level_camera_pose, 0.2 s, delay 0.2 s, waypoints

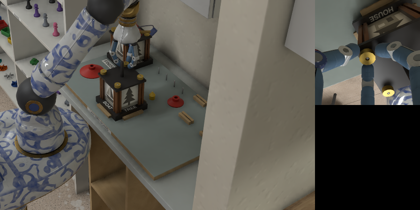R -56 1015 1526, -1 100 -6, -34 -6 -94, 25, tips 0 -20 147, 18 10 146, -17 11 147. Base. Camera 1173, 3 62 79, 100 -5 0
R486754631499600494466494406025t500500500i500500500m500500500 B500500500

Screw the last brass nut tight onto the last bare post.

Rm501500500
